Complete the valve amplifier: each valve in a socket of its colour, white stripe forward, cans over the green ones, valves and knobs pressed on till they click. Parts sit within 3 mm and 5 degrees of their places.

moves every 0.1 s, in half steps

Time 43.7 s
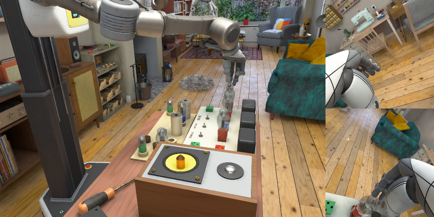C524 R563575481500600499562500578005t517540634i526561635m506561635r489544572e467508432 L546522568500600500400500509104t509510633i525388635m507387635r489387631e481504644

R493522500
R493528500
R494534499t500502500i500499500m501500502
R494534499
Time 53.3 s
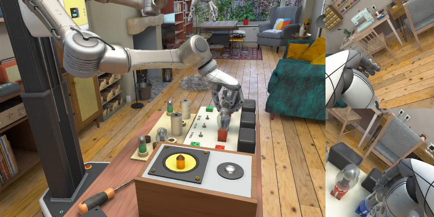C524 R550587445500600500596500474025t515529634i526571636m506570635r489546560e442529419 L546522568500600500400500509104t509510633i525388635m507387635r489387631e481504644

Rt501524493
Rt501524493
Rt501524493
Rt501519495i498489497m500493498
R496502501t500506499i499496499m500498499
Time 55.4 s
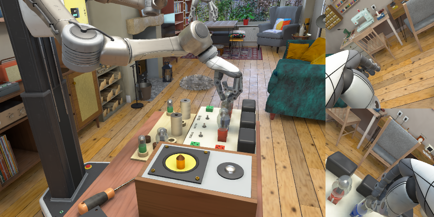C524 R550576445500600500596500473004t517540634i525561635m507561635r489543571e443524416 L546522568500600500400500509104t509510633i525388635m507387635r489387631e481504644

Rt500501500i500499500r499500500
Rt500507498i500496499m500497499r500500498
R498500501t500501500i501500500m500501500r501500500
R498504501t500498501i500501501
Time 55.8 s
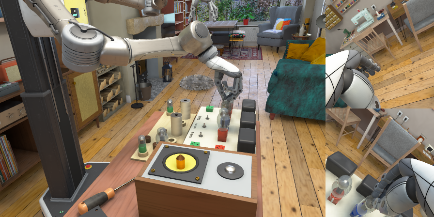C524 R550576445500600500596500473000t518544633i526558635m507559634r489543570e443524416 L546522568500600500400500509104t509510633i525388635m507387635r489387631e481504644

R497508502i500502501m500502501
R497512502
R496516501
R494522502
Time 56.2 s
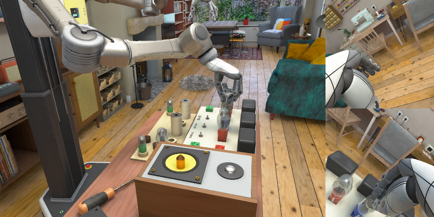C524 R550578446501600500596499473003t517540635i526560636m507560635r490543571e443525416 L546522568500600500400500509104t509510633i525388635m507387635r489387631e481504644

R494528502
R494534499
R494534499m501501502
hold
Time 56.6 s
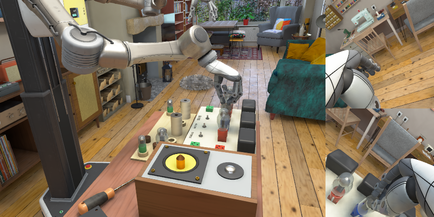C524 R550579445501600499596499473005t517539635i526560636m507560634r490543571e443526417 L546522568500600500400500509104t509510633i525388635m507387635r489387631e481504644

R492532503m501501503
Rm500502503
hold
Rt500502499m500502504
hold
Rm501503504
Rt501503499
Rt501504499m501504505
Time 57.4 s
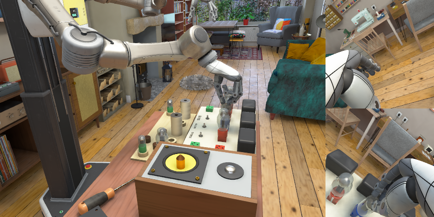C524 R551579445502600499596498473005t517538634i526560636m507559634r490543571e443526417 L546522568500600500400500509104t509510633i525388635m507387635r489387631e481504644

Rm501505505
Rt501505499
hold
Rt501506499m501506505
hold
Rm501506506
Rt501506499m501507506
hold
Rt501506499
hold
Rm501508506
Rt501506498
hold
Rm501509505
Rt501507498
hold
Rm501509506
Rm501509506
Rm501510506
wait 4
Rt501507498
hold
Rm501511507
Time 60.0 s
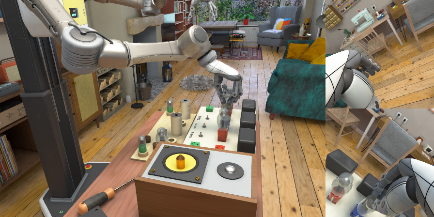C524 R550579445502600499596498473004t517540635i526560636m507560635r490543571e443526417 L545522568500600500400500509104t509510633i525388635m507387635r489387631e481504644

R493522505t501503498i500503500m500514506
R495502503t500501498i500505500m500517506e504492499
R492486510502504503500t500501498i500503500m501515505e505488497
R483468521500510500500t499495500i500504500m500501498
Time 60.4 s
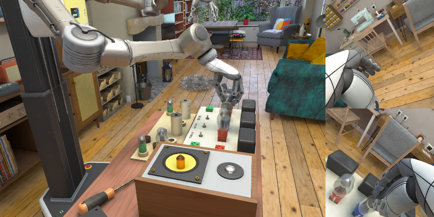C524 R550578447500600500596500471012t517542632i526564636m507576640r490543571e443525416 L547522568499600500400499509104t509510633i525388635m507387635r489387631e481504644

R463466542500518500500t498489501i500506500m500497495
R445476562500526500500t498486502i500509500m500500496
R436488576500530500500t498486501i500511500m500505498
R435496581500532500500t498490501m500506500
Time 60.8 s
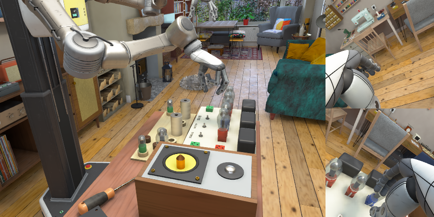C524 R540573458501600500590499456030t515528634i525574636m507575636r490543571e442529419 L546521568500600500400500509104t509510633i525388635m507387635r489387631e481504644

R434502584499532503500t499495500m500504500
R431504584499534503500e514542559
R431506584499534503500e515542565
R431508584498532501500e512546574
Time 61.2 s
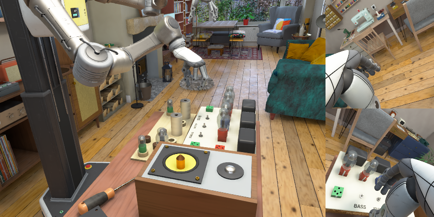C524 R525574478501600500574499433039t514523634i525578635m507579636r490543571e444539430 L546522568500600500400500509104t509510633i525388635m507387635r489387631e481504644

R440510575498530501500e508544572
R452512557499524503500e506532559
R466508553501516502500e541470511
R469510543501514502500e579404470
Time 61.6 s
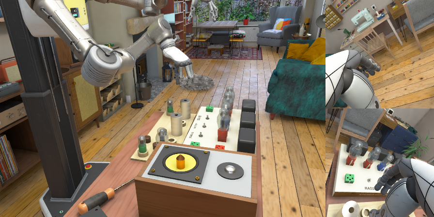C524 R515576491501600500562499422039t514523634i525578635m507579636r490543571e447543440 L546522568500600500400500509104t509510633i525388635m507387635r489387631e481504644

R461518539499520503500e587390479
R449530552499528503500e587402518
R444542560499530503500e572434548
R453554552499530503500e544476557
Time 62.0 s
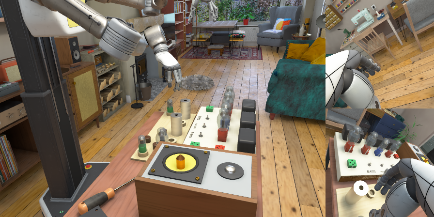C524 R505584502501600499545499411039t514523634i525578635m507579636r490543571e464524442 L546522568500600500400500509104t509510633i525388635m507387635r489387631e481504644

R467558537501526502500e522502550
R482548520501518502500e507514534
R492530506501512502500e498514518
R494512499
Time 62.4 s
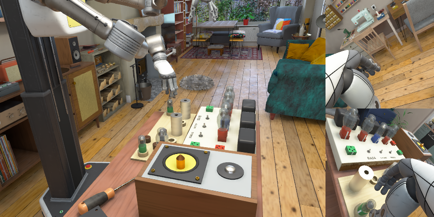C524 R502593506500600499534499406039t514523634i525578635m507579636r490543571e466526449 L546522568500600500400500509104t509510633i525388635m507387635r489387631e481504644

hold
hold
hold
R499512498
R498528497
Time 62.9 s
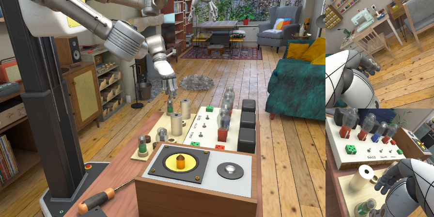C524 R502594506500600499534499406039t514523634i525578635m507579636r490543571e466527449 L546522568500600500400500509104t509510633i525388635m507387635r489387631e481504644

R496538498
R497542499t500502500i500498500m500497500
R497536499t501505500i500495500m500494500
R499524498i500495500m500494500
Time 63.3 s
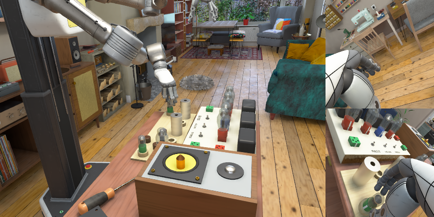C524 R502602506500600499534499406036t514524634i525577635m507577636r490543571e464530451 L546522568500600500400500509104t509510633i525388635m507387635r489387631e481504644

R499512498t501504500i500495500m500494499
Rt501503501i500495500m500494500
Rt500503500i500495500m500495500
Rt501504500i500494500m500495500
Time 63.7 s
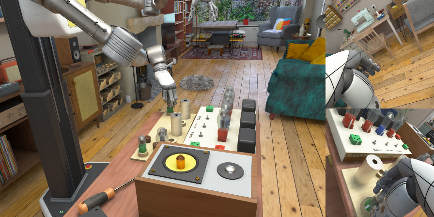C524 R502605506500600499534499406023t515530634i526569636m507568636r490543571e464531452 L546522568500600500400500509104t509510633i525388635m507387635r489387631e481504644

Rt501505500i500494500m500494500
Rt500500499i500494500m500499500
Rt500505499i500498499m500497499
Rt501514497i499495498m499494497r500500498
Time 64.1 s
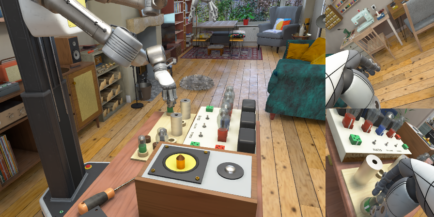C524 R502605506500600499534499406019t515530634i526564636m507566636r490543571e464531451 L546522568500600500400500509104t509510633i525388635m507387635r489387631e481504644

Rt502518495i499494497m499492496r500500497
R497498499t502516495r500500497
R497494499t501516495i498492497m500491496r500500497
R496476498500498500500t501516496i498492498r500500497e510484493
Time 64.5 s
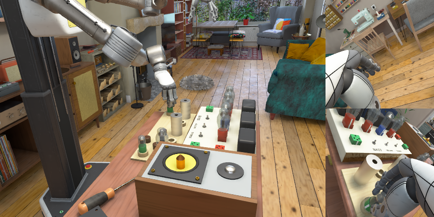C524 R502604506500600499534499406017t516532634i526565635m507566635r490543567e464531451 L546522568500600500400500509104t509510633i525388635m507387635r489387631e481504644

R498452494500492500500t501516496m500491497r500500497e515470483
R503434483500480500500t501516496r500500497e514456464
R506426469500468500500t501517495i499491497r500501497e512440443
R509432450500462500500t502520494m499490496r500501497e503432427
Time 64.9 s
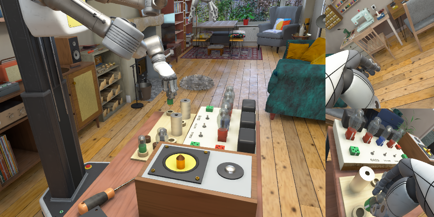C524 R503592503501600500547499412017t515532634i526565636m507566636r490544563e466522443 L546522568500600500400500509104t509510633i525388635m507387635r489387631e481504644

R511444434501462502500t502522493i498490496m499489495e493428415
R514456425501462502500t502523492i497489496m499488494r500501498
R515464419500462500500t502522493m500488495
R514470418500462500500t502522492r499502499
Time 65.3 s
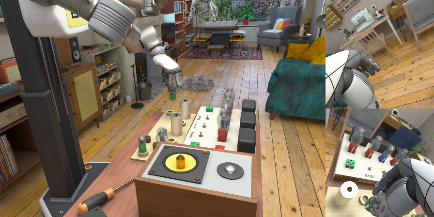C524 R506582487500600500570500429016t516532634i525564635m506566635r489545561e462507424 L546522568500600500400500509104t509510633i525388635m507387635r489387631e481504644

R514474418500462500500t502522492e452434416
R515480417500462500500t502522493e447436423
R516484414500462500500t502522493e441438429
R516486414502462499500t502522493
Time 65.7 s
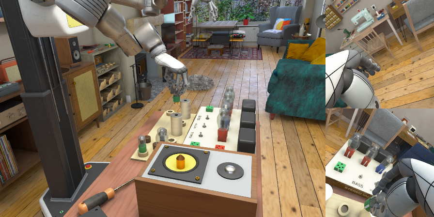C524 R509577469500600499588500452016t516532634i525564635m507566636r489547560e450493407 L546522568500600500400500509104t509510633i525388635m507387635r489387631e481504644

R516488414502462499500t502522493
R516492414500462500500t502522493
R516494414500462500500t502522493
R516494414502462499500t502522493e450460469
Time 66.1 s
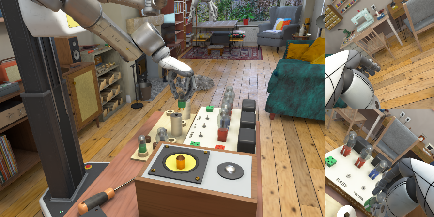C524 R513576450500600499598500480016t516532634i525564635m507566636r489547560e435483396 L546522568500600500400500509104t509510633i525388635m507387635r489387631e481504644

R516496414502464499500t501522493e460462477
R518496413502464499500t501522493e470464484
R518496413500462500500t501522493e478470489
R517498415500462500500t501522493e493470497
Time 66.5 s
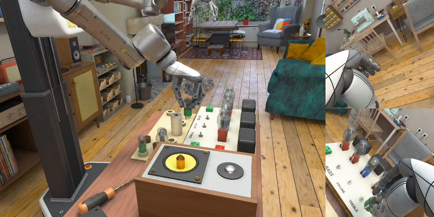C524 R517575431500600499600500509016t516532634i525564635m507566636r489547560e427475392 L546522567500600500400500509104t509510633i525388635m507387635r489387631e481504644

R514502422502464499500t501522493
R512500440502472499500t501522493
R507500461500482500500t501522493i498490497
R504500481t501522493
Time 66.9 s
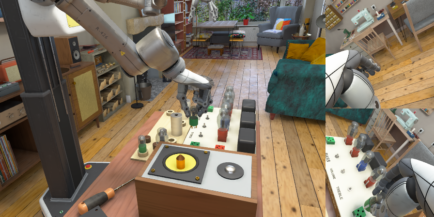C524 R519576417500600500595500530016t516532634i525564635m507566636r489547560e429470393 L546522567500600500400500509104t509510633i525388635m507387635r489387631e481504644

R499498496t501522493
Rt501519494i499491497m499490495
Rt500516495i499493497m499491496
Rt500516495
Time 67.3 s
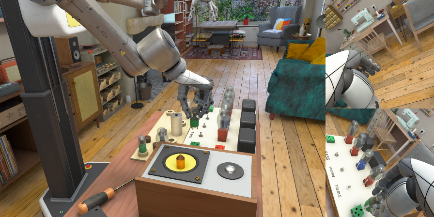C524 R519576416500600500595500530016t516532634i526564635m507566636r489547560e430469393 L546522568500600500400500509104t509510633i525388635m507387635r489387631e481504644

Rt500516496
R498498504500498500500t500516496
R499498506t500516495
Rt500516495
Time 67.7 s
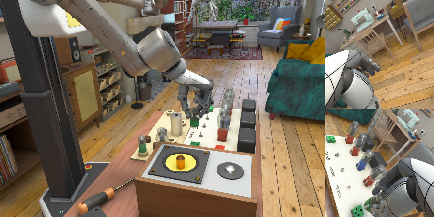C524 R520576417500600500595500531017t515532634i526564635m506566636r489547560e430469394 L546522567500600500400500509104t509510633i525388635m507387635r489387631e481504644

Rt500516495
Rt500516495
R497496502t500516495
R497506502t500516495
R497520502500496500500t500516495
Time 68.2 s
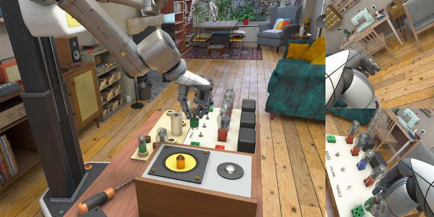C524 R519578417500600500595500531017t516532634i526564635m506566636r489547560e430470394 L546522568500600500400500509104t509510633i525388635m507387635r489387631e481504644

R498536504500494500500t500516495
R499550503499494498500t500516495
R498550501499494498500t500516495
R497536502t500516495
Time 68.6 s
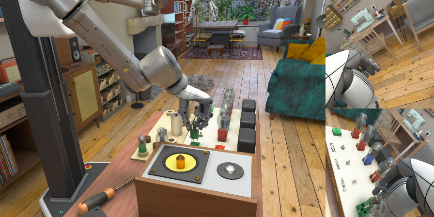C524 R520588417500600500593500536017t516532634i526564635m506566636r489547560e431479394 L546522567500600500400500509104t509510633i525388635m507387635r489387631e481504644

R497522502t500517495i498492498
R498516504t500517495
R498514504t500517495
R498514501t500516496i499493498
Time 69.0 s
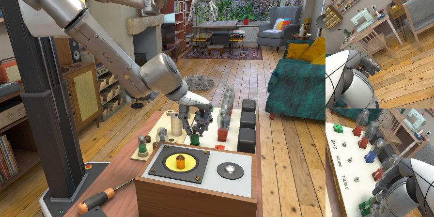C524 R520591417500600500593500536017t516532634i525564636m506565635r489547560e432483394 L546522568500600500400500509104t509510633i525388635m507387635r489387631e481504644

R497512499t500518495i499492497m500491496
Rt500521494i498491497m500490496
Rt500523492i498490496m500489495
R497504502t500523493
Rt500522493
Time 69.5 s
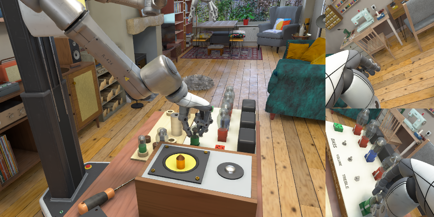C524 R520592417500600500593500536016t516532634i526564635m507565635r489547560e432484394 L546522568500600500400500509104t509510633i525388635m507387635r489387631e481504644

R497502502t500511497i499495499m500494498
R498500501t500500499i500500501m499500500
R498498501t500499500i500501500m500501500
hold
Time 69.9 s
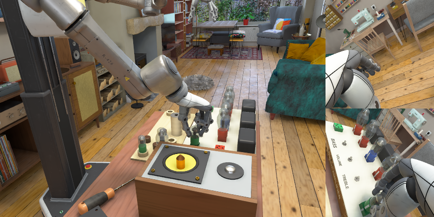C524 R520592417500600500593500536019t515530634i526565636m507566635r489547560e432484394 L546522568500600500400500509104t509510633i525388635m507387635r489387631e481504644

Rt500500501i500501499m500501500
Rt500499500i500501500m500501500
R496488501t499496500i499506500m500506500
R496470501t499494499i499511500m500510500r500498505
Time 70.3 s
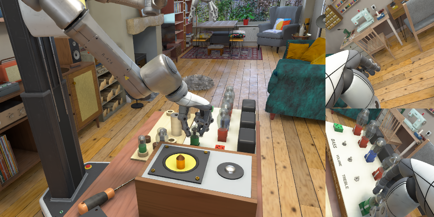C524 R520591417500600500593500536027t515527634i526569635m507571635r489547560e431484394 L546522567500600500400500509104t509510633i525388635m507387635r489387631e481504644

R497456499t501503500i500501500m500501500r501497511
R498452501t501513498i500492499m500492498r501498509
R498462501t500502500i500499500m500499500r500499506
Rt500501500i500501500m500499500
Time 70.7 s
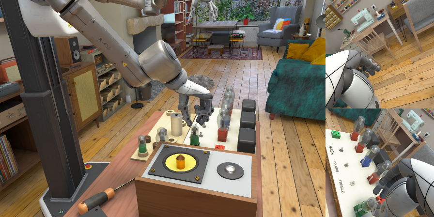C524 R520583416500600500593500536018t516534633i526567635m507568634r489544571e431475394 L546522568500600500400500509104t509510633i525388635m507387635r489387631e481504644

Rt500501501i500499501m500498501
Rt501507500i500494500m500493500
Rt501504500m500495500
Rt501504500i500494500m500495500
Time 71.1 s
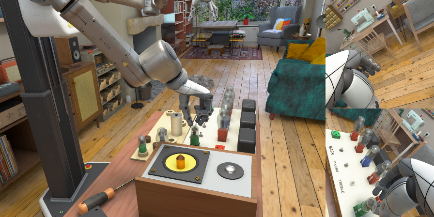C524 R520583416500600500593500536011t516537634i526564635m507564635r489543572e431475394 L546522567500600500400500509104t509510633i525388635m507387635r489387631e481504644

Rt500503500m500496500
Rt500503500
R497502502t501510497i499495498m500495498r500500498
R497510502t500500501i500499500m500499500r501500500
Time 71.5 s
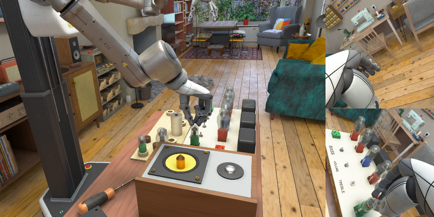C524 R520583416500600500593500536002t517542633i525560635m507560635r489543571e431475394 L546522568500600500400500509104t509510633i525388635m507387635r489387631e481504644

R497514502t500501500i500499500m500499500
R497516502t499497501i500502501m500502501r500500501
R495518503t500498500i500501500m500503501
R494524502t500498501m500504502
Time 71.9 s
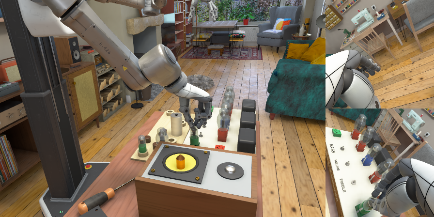C524 R519586417500600500593500536002t517542634i525560635m507561635r489543572e431478394 L546522568500600500400500509104t509510633i525388635m507387635r489387631e481504644

R496528501
R494530502
R492532503t499497501
hold
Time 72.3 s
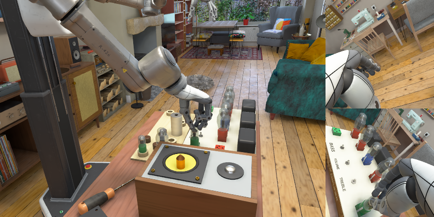C524 R520587416501600499593499535004t517542634i525561635m507563636r489543572e431480394 L545521568500600500400500509104t509510633i525388635m507387635r489387631e481504644

Rt499496502
Rt499497501
Rt500502499i500497499m500496498r500500499
R494520502t500501499i500498499m500497498
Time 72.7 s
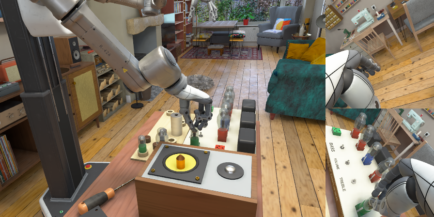C524 R520587416501600499593500535004t517542633i526560635m507563636r489543571e432480394 L546522568500600500400500509104t509510633i525388635m507387635r489387631e481504644

R497500502t499499500i500501500m500499499
R488484504501498502500t499495501i500504500m500502499
R471474508500494500500t498490501i500509500m500507500r500500501
R447474512500486500500t498487501i500511501m500511501
